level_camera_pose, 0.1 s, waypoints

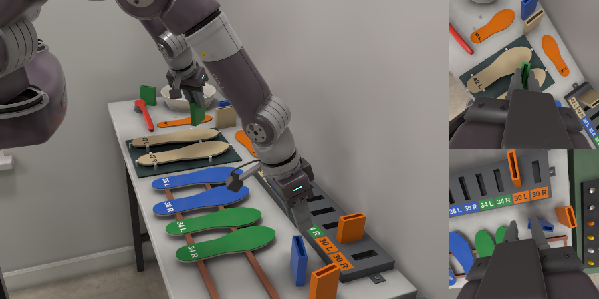R 141 494 680, 33 94 11, 33 -1 -94, 30. L -77 446 1163, 21 86 46, 91 0 -41, 15. Base. Camera 598, 0 46 89, 100 0 0
R535623420533594511533499406030 L481611541521586546591500459015 B500500500

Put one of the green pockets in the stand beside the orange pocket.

R535623420532594512534500406030 L487612529527587542585499448011
